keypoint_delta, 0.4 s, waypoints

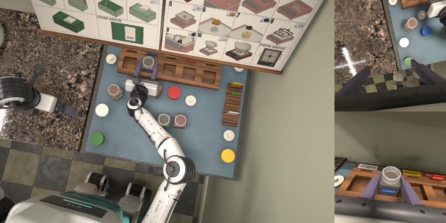R -73 1074 380, 16 48 86, 98 0 -18, 56. L -389 879 146, 0 100 0, 96 0 -26, 128. Base. Camera 1158, 1 99 15, 100 -1 0

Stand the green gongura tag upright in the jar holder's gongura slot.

R500500501488502501512502496 L499500500 B500500500
